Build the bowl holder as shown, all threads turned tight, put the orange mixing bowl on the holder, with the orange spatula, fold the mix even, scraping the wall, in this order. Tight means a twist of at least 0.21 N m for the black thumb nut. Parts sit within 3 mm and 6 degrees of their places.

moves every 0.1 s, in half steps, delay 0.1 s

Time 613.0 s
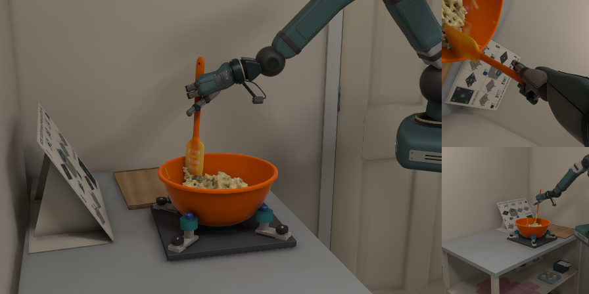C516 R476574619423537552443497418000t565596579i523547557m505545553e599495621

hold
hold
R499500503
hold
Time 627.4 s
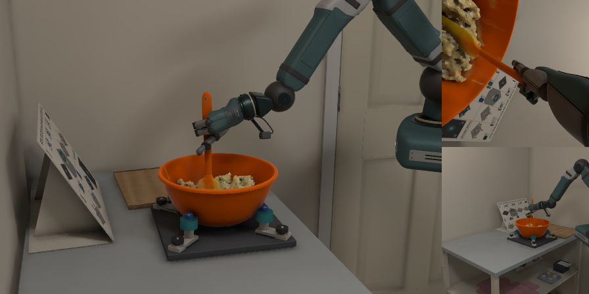C516 R481591596415534541456497410000t563597579i523546557m505545553e590502612

R541488588503514501500
R553490566503510501500
R561494523504502500500
R559502482504494500500
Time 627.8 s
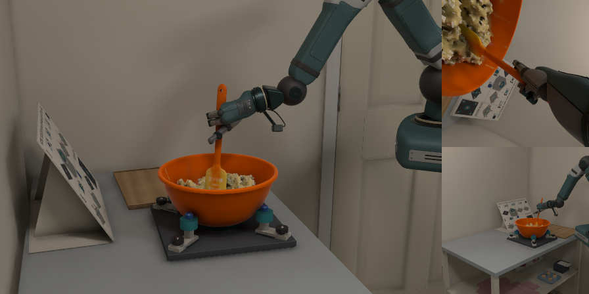C516 R491589610418533547449496414000t563598578i523547557m506544553e598496618

R527510445504488500500
R491514421503484498500
R468514407503484498500
R466508404503484498500
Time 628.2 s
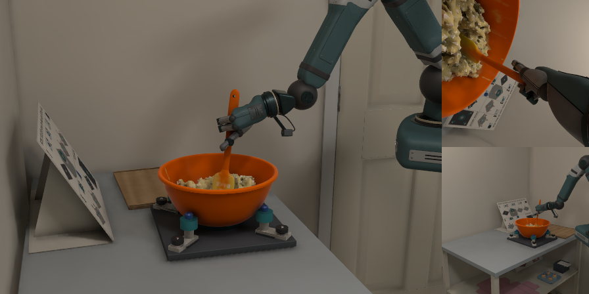C516 R493591598415533541456497410000t564596580i523547557m505544553e598496615

R472498402502484499500
R475490400500484500500
R465486414499488498500
R451488436
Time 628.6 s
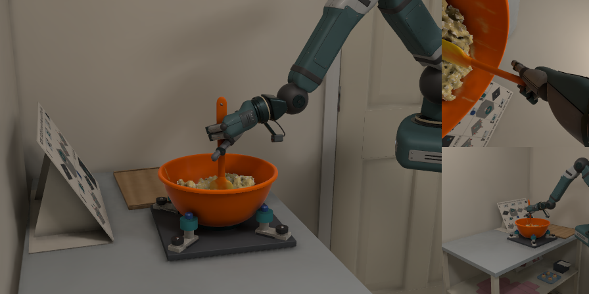C516 R486590579411532532466499406000t564596580i522546556m505545554e594500609

R437490483497502499500
R434494527497508502500
R449498562497512502500
R473502578498514501500
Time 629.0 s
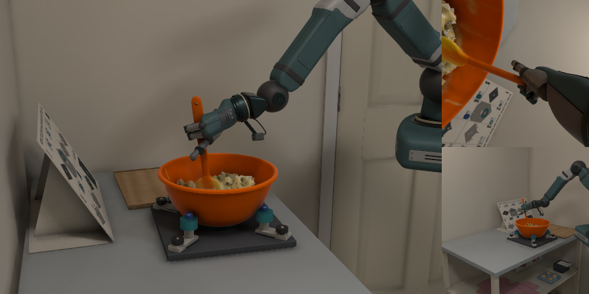C516 R474589579412533534464499407000t564596580i522545555m505545554e589505607

R503508588498514501500
R525508593498514501500
R532502596501514502500i500501499m500501499
R531494594501514502500
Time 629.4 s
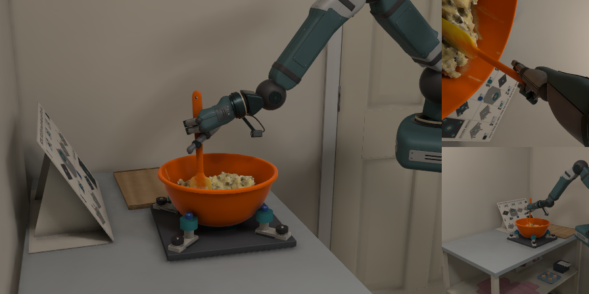C516 R476590599416533543454497411000t564597579i523546557m505545553e589503614

R545492580502512499500
R562494558502508499500
R560502524503502501500i501503498m500504498
R542510492504496500500
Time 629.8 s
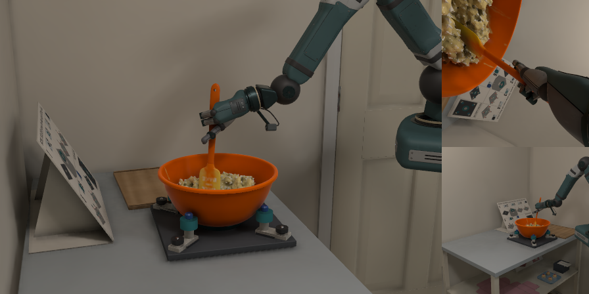C516 R486589610419534547449496414000t563598579i523546557m506543553e594498618

R507514455503490498500
R482514426503486498500
R470510410503484498500
R467504405502484499500
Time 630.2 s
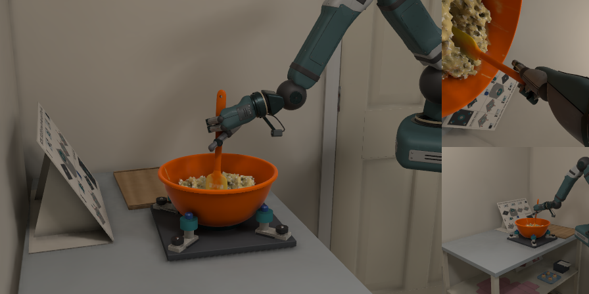C516 R487591599416533542455497411000t564596579i523546557m506545553e594499615

R467496402502484499500
R471490405500486500500
R479488426500488500500i500503499
R492486458
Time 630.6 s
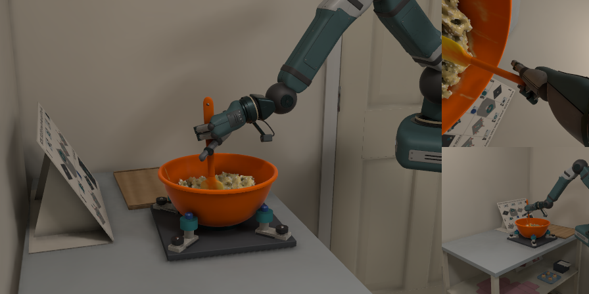C516 R480590580412533534464499407000t565596580i523546555m506545553e591503609

R514490510497502502500
R531490556497508502500
R533476571497510502500
R523456563497510499500
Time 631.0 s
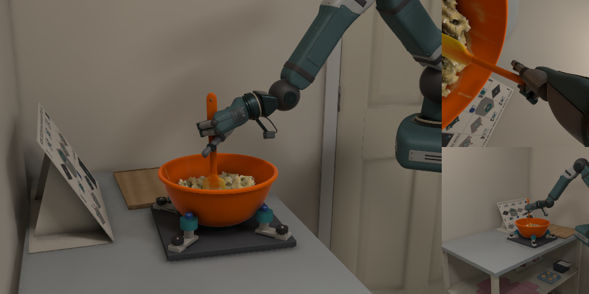C516 R483588585412533535462499407000t565596580i523546556m506545553e593501609

R512432542
R505420523500504500500
R502444511
R500478504
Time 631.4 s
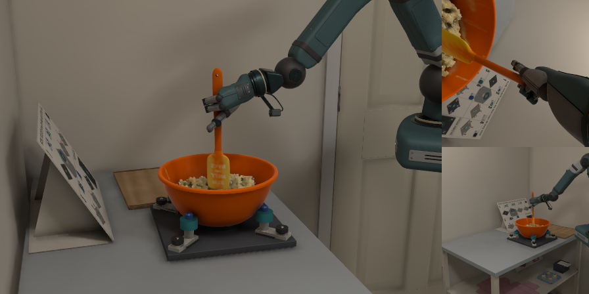C516 R486574592414533538459498409000t565596580i523546556m506545553e602494614

hold
hold
R517498542498508501500
R532496581498514501500
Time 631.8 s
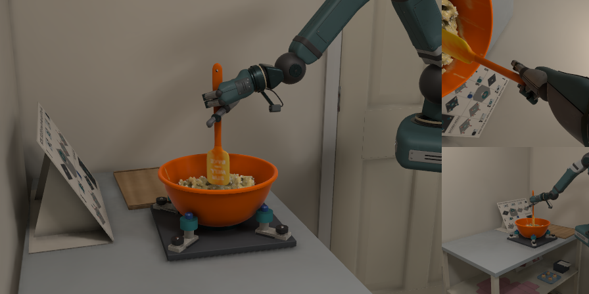C516 R486573593414533539458498409000t565596580i523546556m506545553e604493615

R540496602497518502500
R539498608494520501500
R533500609494522501500
R524502610491524501500
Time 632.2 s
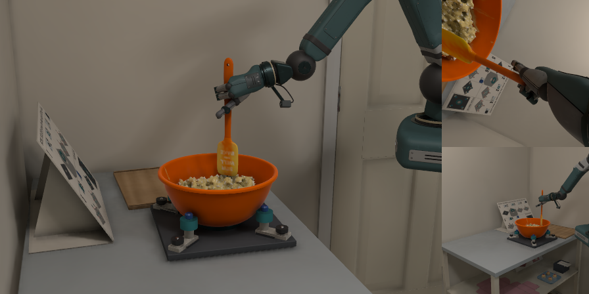C516 R494573613419533548447494416000t565596580i523546556m506545553e610489620

R502516600483524496500
R476532586477524493500
R445550563475520490500
R424556541478514488500
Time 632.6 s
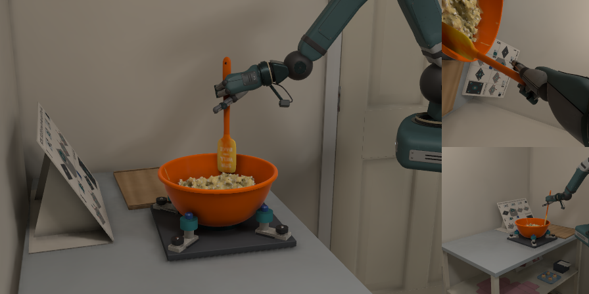C516 R493578632429543556434486426000t564596580i523546556m506545553e609490625

R408544511486506485500
R398528484494498483500
R397518460500492481500i500501499m500502499
R402514446506488482500
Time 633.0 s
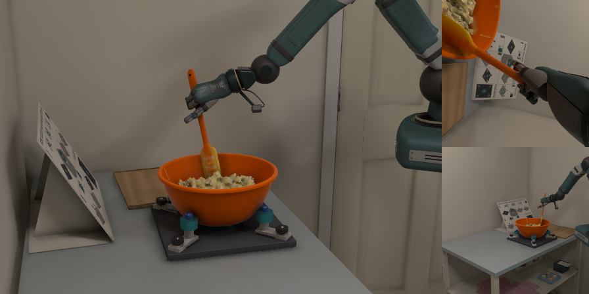C516 R474586632437556553430487430000t564597579i523546556m505545554e594498626

R413516432510484486500i500503499m500503498
R423508418514480492500
R442502407515478493500
R452500400516476495500
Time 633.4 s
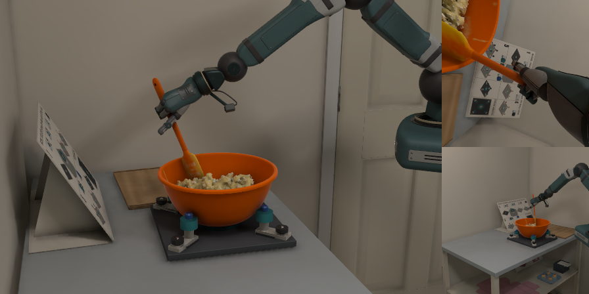C516 R457589617437560550438500422000t564596580i523547556m506545554e583508621

R460502395516476495500
R472502390515476498500
R491502388515474502500
R512502387513474506500
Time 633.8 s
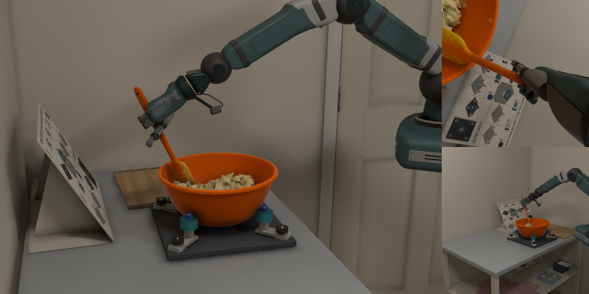C516 R449589595431556546453512413000t565596580i523547556m506545554e577516613

R527502389513474509500
R536498392512474511500
R549496397512474511500
R559496402509476511500
